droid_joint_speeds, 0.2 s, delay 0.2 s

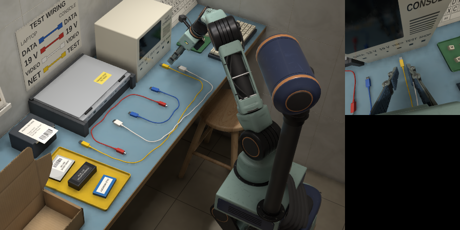R joints 19 34 -35 92 56 49 -79, 554 -363 69, 50 -1 -86, -2 -100 0, 29. Torso joints 202. Base. Camera -295 1242 1412, 34 -65 -68, -87 -49 4

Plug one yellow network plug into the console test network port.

[0.00, 0.07, 0.03, -0.05, 0.03, -0.02, 0.01, 0.79, 0.000, 0.000, 0.000, 0.00]
